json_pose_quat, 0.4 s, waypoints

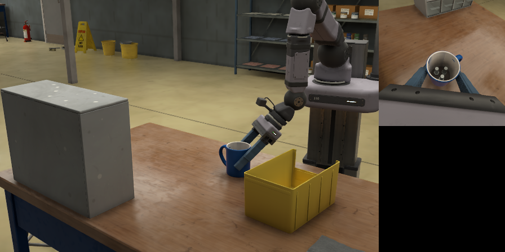R 428 -219 912, 39 -58 -72, -83 -56 0, 78. Camera 1748 289 1492, -85 -43 -31, -45 89 -2
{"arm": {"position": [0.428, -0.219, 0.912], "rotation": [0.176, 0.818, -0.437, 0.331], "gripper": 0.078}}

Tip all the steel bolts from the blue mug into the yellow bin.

{"arm": {"position": [0.445, -0.202, 0.982], "rotation": [0.110, 0.805, -0.466, 0.350], "gripper": 0.068}}
